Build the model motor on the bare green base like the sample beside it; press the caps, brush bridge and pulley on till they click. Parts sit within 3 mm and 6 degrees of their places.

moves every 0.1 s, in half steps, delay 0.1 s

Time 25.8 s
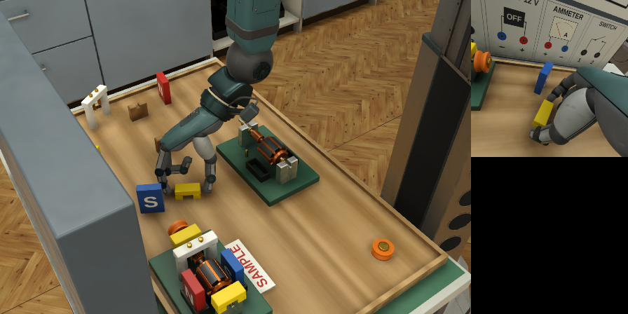C544 R473661398503592461400500493034t515513624i515581625m506544574e513527431

hold
hold
hold
Rt500505500i500495500
hold
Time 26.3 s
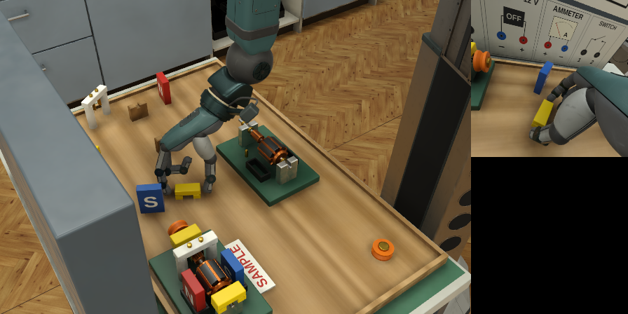C544 R473661398502592461400500493034t515513624i515581625m506544574e513527431

Rt500505500i500495500
Rt500504500i500495500
Rt500504500i500495500
Rt500504500
Rt500502500i500498500
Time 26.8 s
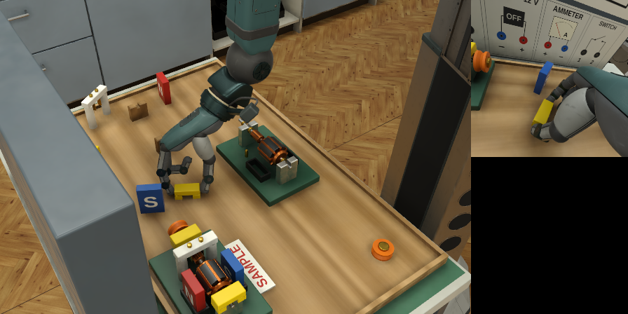C544 R473661398502592461400500493025t515519625i515574625m506544574e513527431

Rt500507499i501494499m500500498
Rt501511498i502489498m500500497
Rt501511498m500500497
R504488499500498500500t501512498i501487498m500500497
R513464502502496502500m500500497
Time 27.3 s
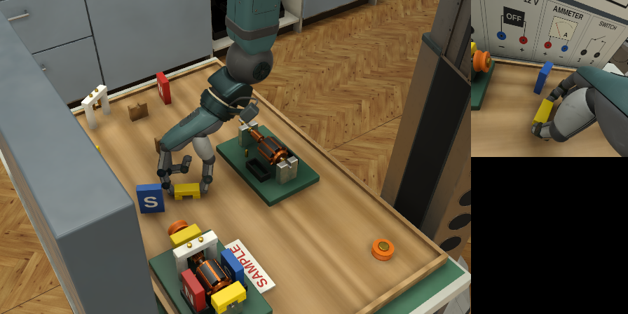C544 R473661398502592461400500493023t515520624i516573625m506544572e513527431

R533448504505488505500m500500497
R564448505510480508500m500500497
R582452505512474510500
R591458506512472512500m500500497
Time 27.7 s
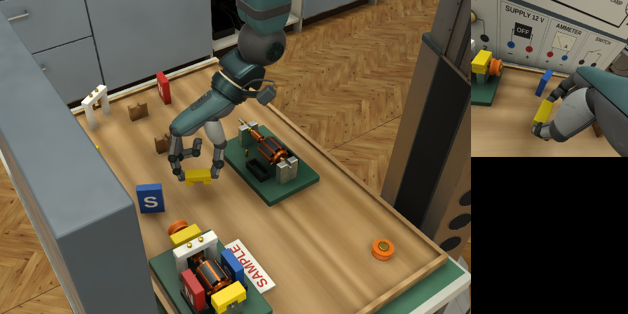C544 R480652399502594465401497485023t515520624i515573625m506544568e515517430

R593464507512470512500
R595468507512470512500m500500497
R594472505510470512500
R594480505508470513500
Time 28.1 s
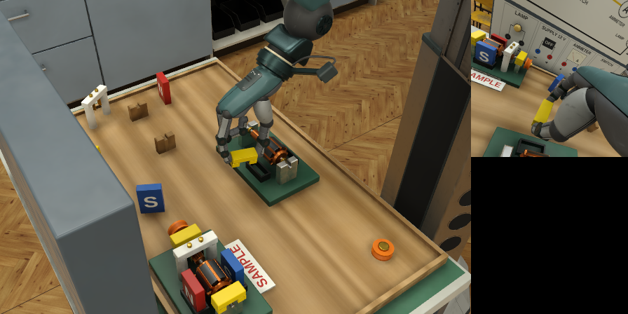C544 R500644402500597474407490463023t515520625i515573625m506544565e520508425

R578494504508474509500m500501498
R551512503505484505500
R528518499502492502500
R512510498500496500500
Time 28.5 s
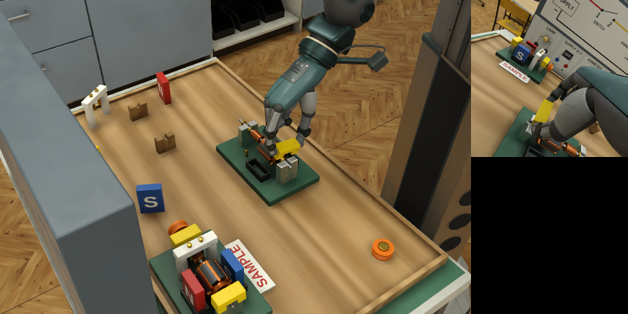C544 R515642403497598480416486447023t515520625i515573625m506545563e525509419

hold
R500500500
hold
R500506500
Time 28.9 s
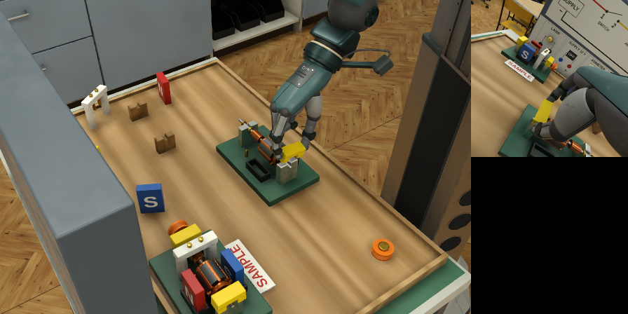C544 R517643403497598480417486445024t515520625i515573625m506545562e525511418

R500512502
R501516504
R499512504
R496506501500500500500
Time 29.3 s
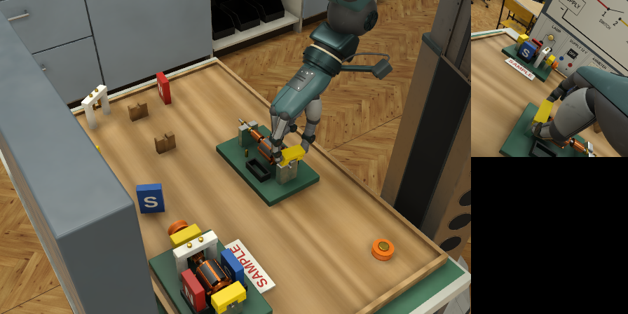C544 R517646403497598480417486446024t515520625i515573625m506545562e525513418

R494502499502500500500
R493502497505500495500
R493504497512500488500
R494504499514500485500
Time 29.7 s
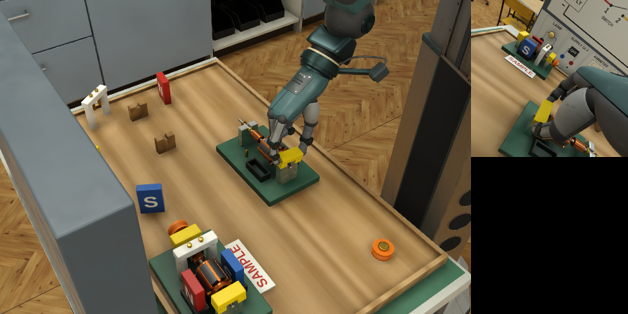C544 R516647403497598481417487445024t515520625i515573625m506545562e524513418

R492502503512500488500
R494502503507500493500
R498504502
R500504502
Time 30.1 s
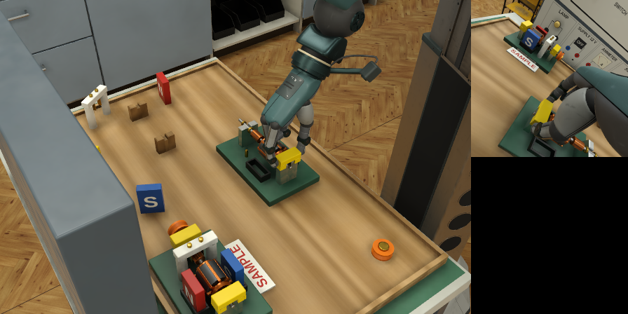C544 R515648404506599490416500445024t516520625i515573625m506545562e525508420

hold
hold
hold
R500508502t501524494i502478494m500500502
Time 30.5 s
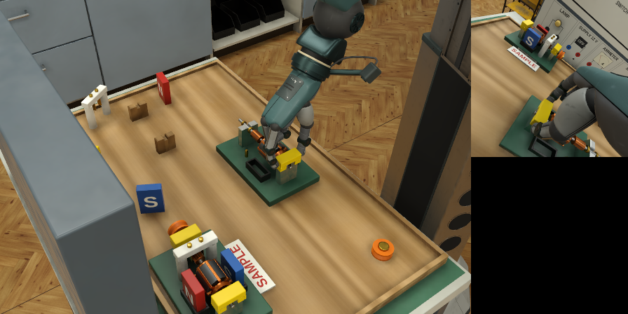C544 R515648403506599490416500445024t516520625i515573625m506545562e525509419

R498516502t503538487i505464486
R498518502t505545481i507457480m500500501
R500522502t504546480
R500526500i506457479m500500499
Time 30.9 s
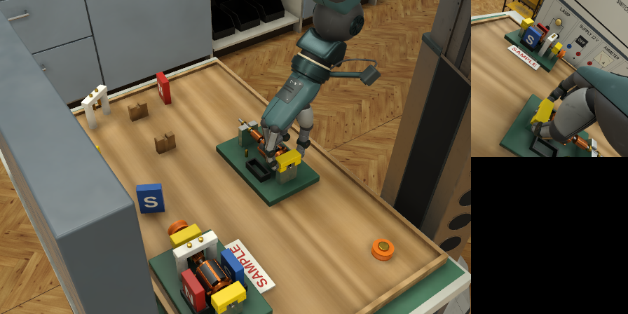C544 R515649404506599489416499445022t516521624i516572625m506545564e524511419

R498530500t505545481
Ri507457480
hold
R500516502
